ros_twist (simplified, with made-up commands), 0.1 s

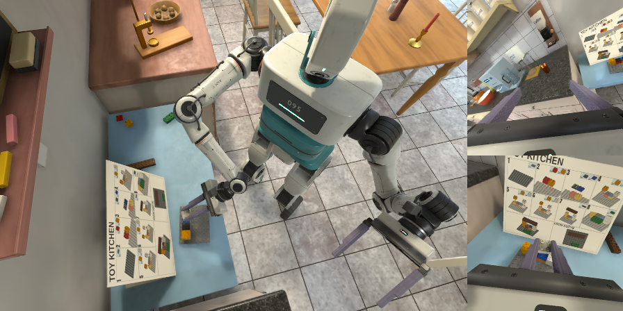R 563 -99 121, 73 -37 -58, -45 -89 0, 30. L 397 406 406, 92 -13 -37, -30 -85 -43, 128. Base. Camera 626 170 1078, -35 -29 -89, -68 73 3

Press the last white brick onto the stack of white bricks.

right_twist: {linear: {x: -0.027, y: -0.079, z: -0.066}, angular: {x: 0.20, y: 0.34, z: -0.57}}
right_gripper: {position: 0.000}
left_twist: {linear: {x: 0.000, y: 0.000, z: 0.000}, angular: {x: 0.00, y: 0.00, z: 0.00}}
left_gripper: {position: 0.128}
cmd_vel: {linear: {x: 0.000, y: 0.000}, angular: {z: 0.00}}
